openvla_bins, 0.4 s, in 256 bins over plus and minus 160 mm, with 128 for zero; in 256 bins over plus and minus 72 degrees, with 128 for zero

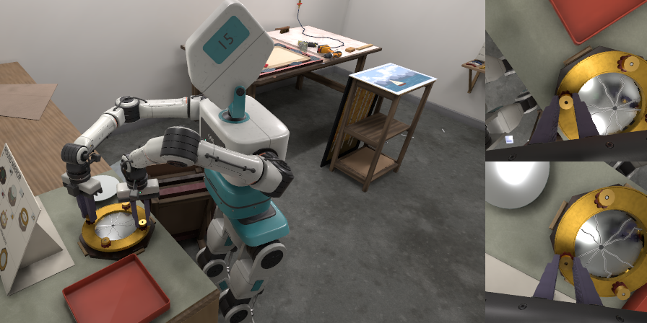R -537 190 1221, -7 83 56, 88 31 -35, 25. L -349 211 1216, -7 82 56, -95 12 -28, 26. Base. Camera 969, 7 -82 -56

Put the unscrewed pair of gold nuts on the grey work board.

128 124 125 128 128 128 1 128 124 125 128 128 128 0 128 128 128
